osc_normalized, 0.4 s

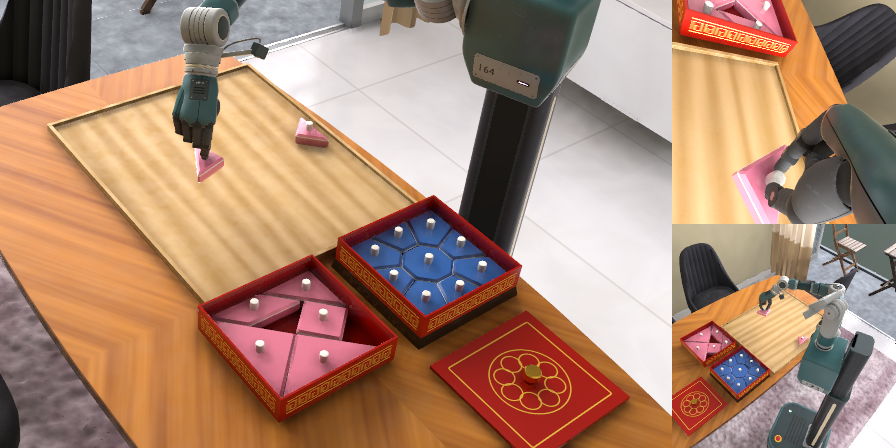R 505 -387 869, 0 0 -100, 86 50 0, 3, tips 16 34 124, 16 59 125, 6 45 63, -10 42 56, -22 41 51. Base. Camera 1622 486 1909, -68 -35 -65, -53 84 9

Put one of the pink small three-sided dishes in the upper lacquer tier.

[0.296, 0.482, -0.001, -0.004, 0.014, -0.431, 1.00, 0.000, 0.000, 0.000, 0.000, 0.000, 0.000, 0.000, 0.000, 0.000, 0.000, 0.000, 0.000, 0.000, 0.000, 0.000, 0.000, 0.000, 0.000]
